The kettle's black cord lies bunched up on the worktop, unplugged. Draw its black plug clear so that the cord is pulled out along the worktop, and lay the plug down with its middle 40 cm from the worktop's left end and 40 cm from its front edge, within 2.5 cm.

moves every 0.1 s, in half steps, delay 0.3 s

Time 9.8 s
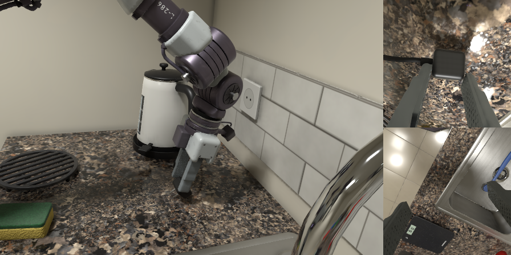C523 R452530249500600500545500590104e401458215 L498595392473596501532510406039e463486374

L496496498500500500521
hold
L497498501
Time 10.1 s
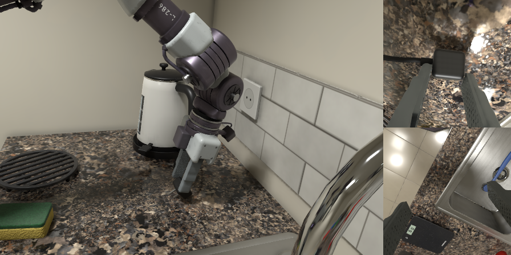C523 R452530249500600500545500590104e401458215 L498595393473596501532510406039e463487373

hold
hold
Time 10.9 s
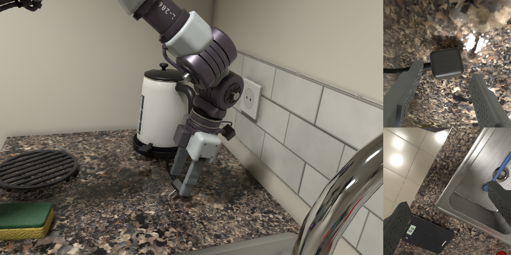C523 R452530249500600500545500590104e401458215 L499594393474596501532510406060e463487373

L515416506500500474500
L512420507499500471500
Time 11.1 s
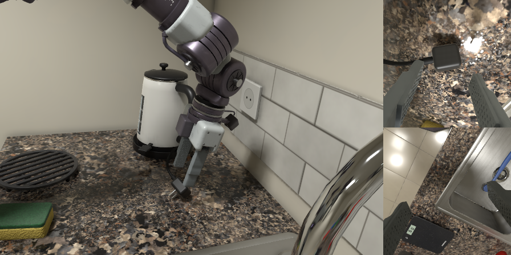C523 R452530249500600500545500590104e401458215 L500587393476597500533508406060e461483373

L510428507499500473500
L507448505499500482500
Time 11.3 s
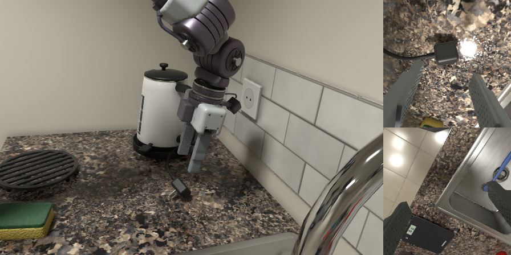C523 R452530249500600500545500590104e401458215 L503579393484599500533506406060e457477374

hold
L501494498501500498500
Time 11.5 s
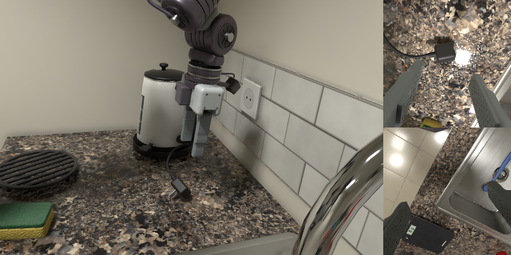C523 R452530249500600500545500590104e401458215 L504571394494600500534502406060e451471377

hold
hold
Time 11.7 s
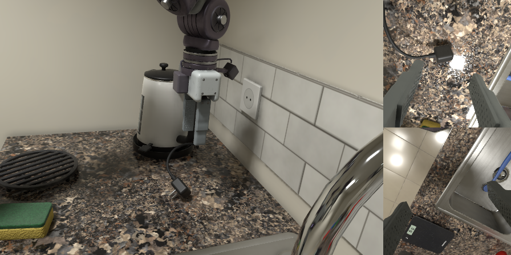C523 R452530249500600500545500590104e401458215 L505567395500600500534500406060e445467380

hold
hold
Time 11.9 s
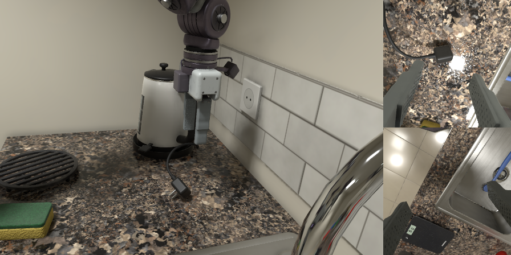C523 R452530249500600500545500590104e401458215 L505567395500600500534500406060e445467380

hold
hold
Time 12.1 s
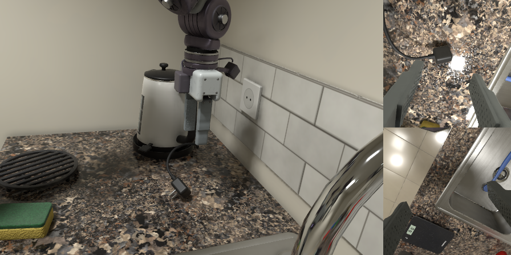C523 R452530249500600500545500590104e401458215 L505567395500600500534500406060e445467380

hold
hold
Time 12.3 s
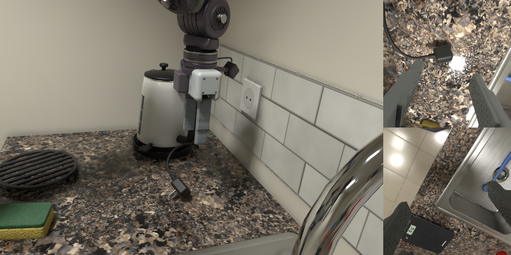C523 R452530249500600500545500590104e401458215 L505567395500600500534500406060e445467380

hold
hold
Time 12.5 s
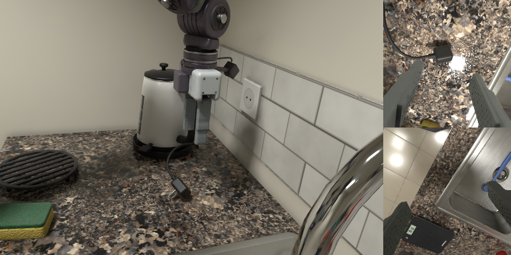C523 R452530249500600500545500590104e401458215 L505567395500600500534500406060e445467380

hold
hold
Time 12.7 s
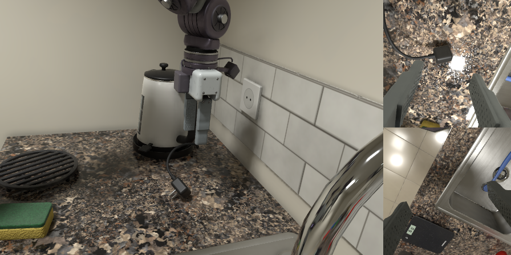C523 R452530249500600500545500590104e401458215 L505567395500600500534500406060e445467380

hold
hold
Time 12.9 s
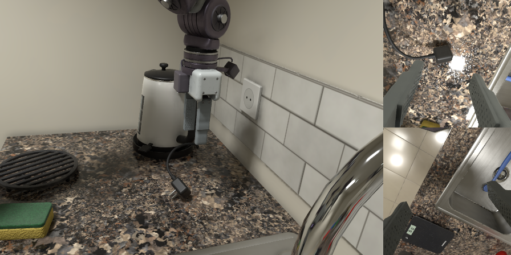C523 R452530249500600500545500590104e401458215 L505567395500600500534500406060e445467380

hold
hold
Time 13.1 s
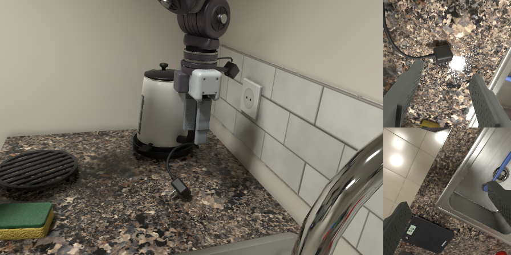C523 R452530249500600500545500590104e401458215 L505567395500600500534500406060e445467380

done
